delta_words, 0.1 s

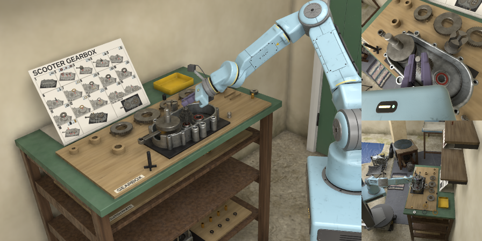R -37 712 1375, -87 50 5, 5 -1 100, 11. Camera 847, -4 50 87, 100 8 0

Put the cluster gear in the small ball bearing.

R right 1 down 4 tipaway 0 close 4
